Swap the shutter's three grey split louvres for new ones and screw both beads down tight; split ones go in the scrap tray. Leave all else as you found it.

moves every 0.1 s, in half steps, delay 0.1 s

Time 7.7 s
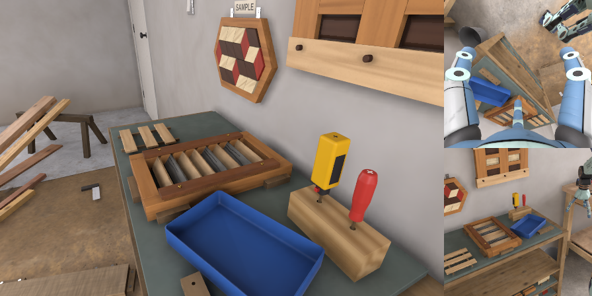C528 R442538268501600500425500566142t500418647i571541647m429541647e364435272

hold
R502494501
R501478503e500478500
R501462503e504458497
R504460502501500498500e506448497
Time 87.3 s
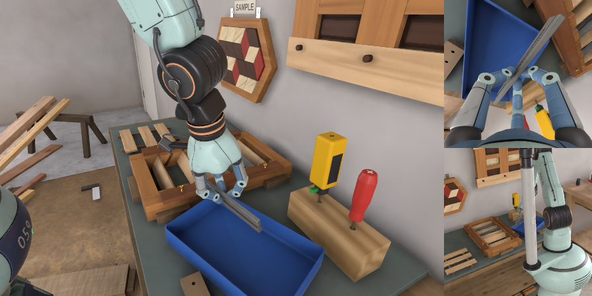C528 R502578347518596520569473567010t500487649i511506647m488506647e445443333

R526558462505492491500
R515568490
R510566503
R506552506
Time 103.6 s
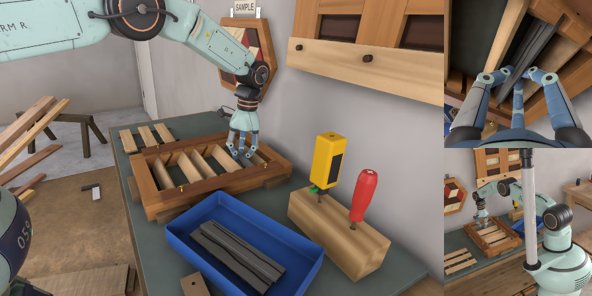C528 R515598424491599495590510543011t500484650i510507647m489507647e458498380

R505500503
R512488507
R522472510
R528460511
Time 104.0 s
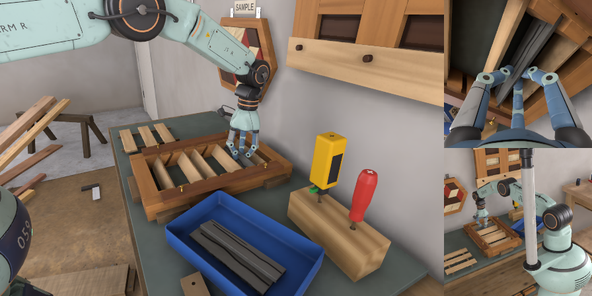C528 R515597425491599494590511543011t500483650i510506646m490506647e459498380

R527454513
R518446508
R511432506
R504442500i503501501m495500501
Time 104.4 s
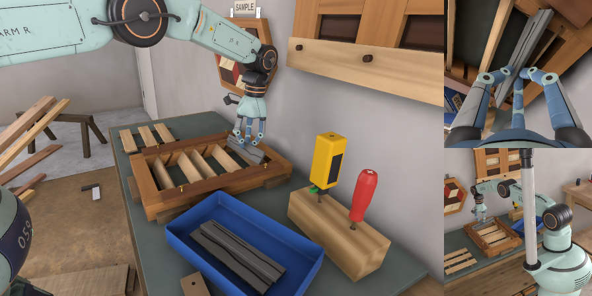C528 R520587427491599495590510543009t500484650i509506646m492507646e459500380

R501456498t500508497i505504503m492502502
R498478499t500507497m492502501
Ri502501501m497502501
Rm502500500
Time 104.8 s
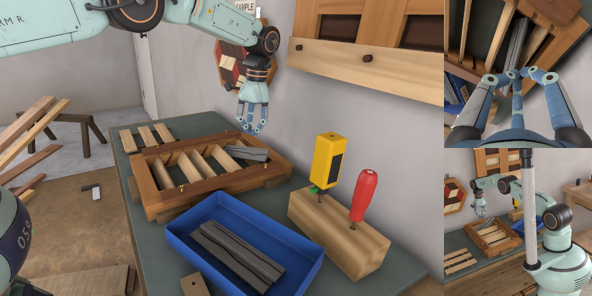C528 R520578427492600495590510543006t500496646i512507647m486507647e458494379

R500500500t500501500
Rm503499499
hold
hold
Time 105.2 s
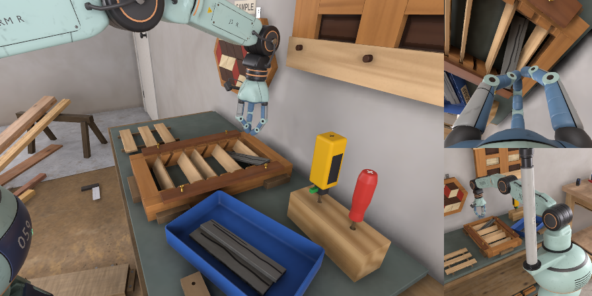C528 R520578427492600495590510543004t500498645i512507647m487507647e458494379

R488500475m501500500
R475500450
R464496425
R456498410
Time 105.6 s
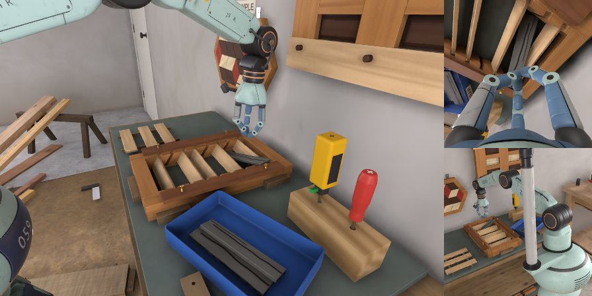C528 R517578420492600495590509543004t500498645i512507647m488507647e457485377

R452498405
R451500402
R451500402
R453502403500498500500
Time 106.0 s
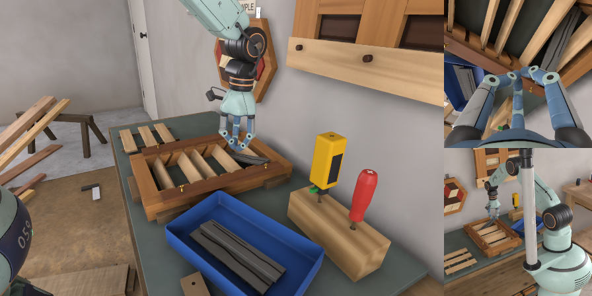C528 R507578399492600495590509543004t500498645i512507647m488507647e453465366

R462500399504494497500
R477500396507490492500
R497500398509484487500
R513500407514480483500
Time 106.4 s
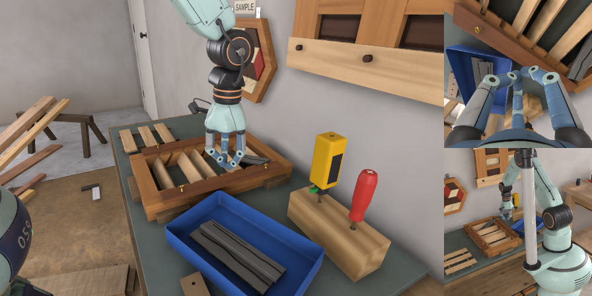C528 R501578377497600500587502549004t500498645i512507647m488507647e449452355

R522500414516478479500
R528502417516476479500
R528500420516476479500
R529504422514476478500
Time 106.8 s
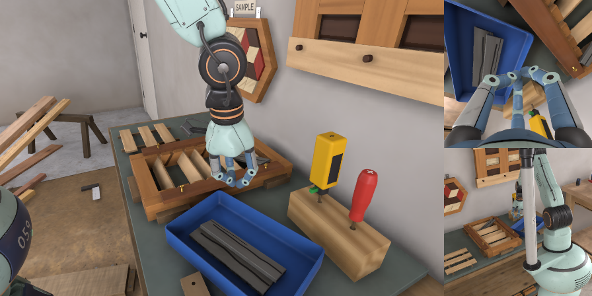C528 R507578358511599513577483562004t500498645i512507647m488507647e448447342

R530522430514478478500
R527542442512480482500
R524560465507488488500
R515568490
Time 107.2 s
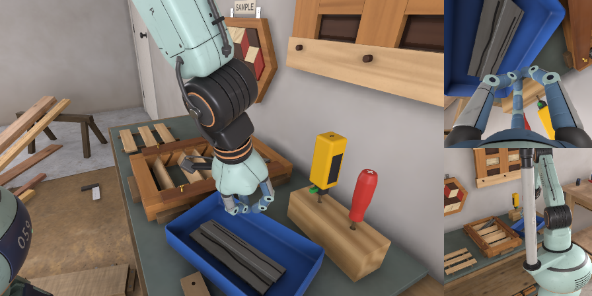C528 R513584344522594525564467569004t500498645i512507647m488507647e453449330

R510566503
R507552504
R504528502
R499508502
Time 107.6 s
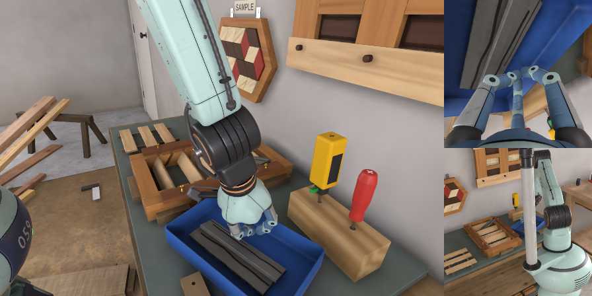C528 R515597344523594525563466570004t500498645i512507647m488507647e461460330

hold
hold
hold
R496500498
R489498494
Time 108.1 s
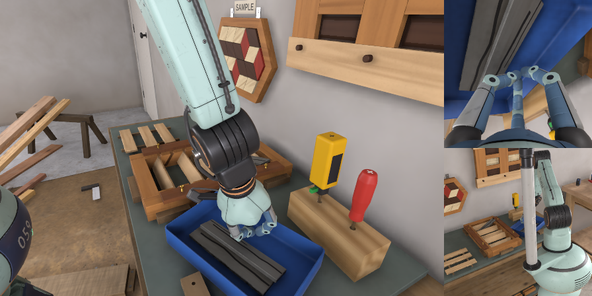C528 R515597344523594525563466570004t500498645i512507647m488507647e462460330

R483492493
R483478493
R485462494
R487446502
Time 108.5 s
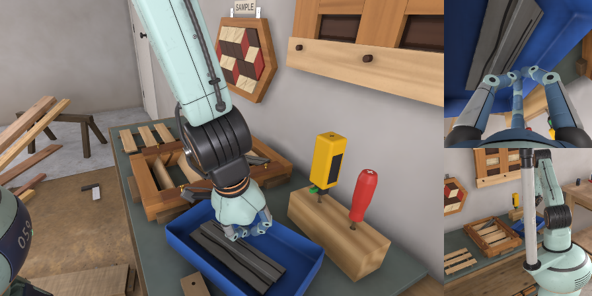C528 R512595343523594525563466570004t500498645i512507647m488507647e460458329

R491440516499500502500
R503448545492502502500
R513460571485504503500
R522474585482506504500
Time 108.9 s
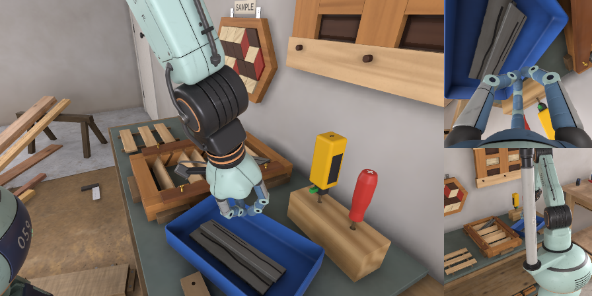C528 R511583347523595523564468570004t500498645i512507647m488507647e452449332

R526488585481508505500
R529498589479508505500
R531500597477510504500
R534498603476510503500
